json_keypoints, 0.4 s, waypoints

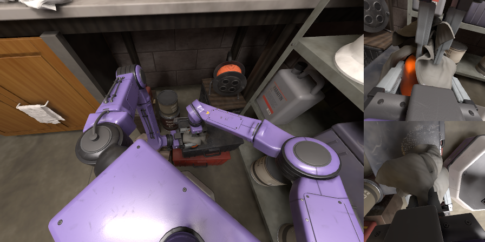R 374 183 489, 0 0 -100, -64 -77 0, 17. L 372 185 439, 79 -58 -22, -59 -81 0, 86. Camera 103 43 1098, 41 33 -85, 63 -78 0
{"right": {"points": [374.0, 182.8, 608.7, 386.1, 197.4, 488.8, 362.4, 168.6, 488.7]}, "left": {"points": [277.3, 254.3, 465.6, 340.2, 142.2, 439.4, 403.0, 227.5, 439.2]}}

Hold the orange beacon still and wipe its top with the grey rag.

{"right": {"points": [374.3, 182.2, 606.6, 383.9, 193.5, 486.6, 364.9, 170.7, 486.6]}, "left": {"points": [277.3, 254.5, 465.4, 343.4, 146.7, 439.1, 399.9, 223.8, 438.8]}}
